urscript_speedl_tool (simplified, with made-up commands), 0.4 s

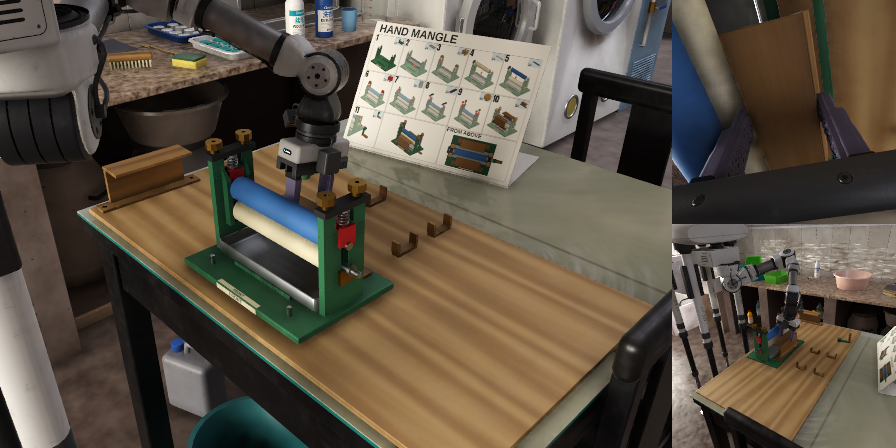R -49 504 936, -13 98 -12, 71 18 68, 56. Base. Camera 609, 0 49 87, 100 0 0

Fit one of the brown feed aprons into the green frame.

speedl(in_tool([0.000, 0.000, 0.000, 0.00, 0.00, 0.00]), a=5)
rq_move(91)
set_base([0.000, 0.000, 0.000])
